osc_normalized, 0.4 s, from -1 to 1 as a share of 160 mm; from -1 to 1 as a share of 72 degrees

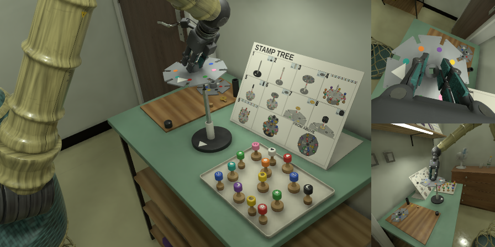R 715 -116 287, 5 60 -80, 100 -9 0, 31. Base. Camera -14 -983 779, 51 67 -54, 73 -67 -15

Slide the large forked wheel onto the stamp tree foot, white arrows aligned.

[-0.098, -0.308, -0.093, -0.006, -0.001, -0.097, 0.62, 0.000, 0.000, 0.000]
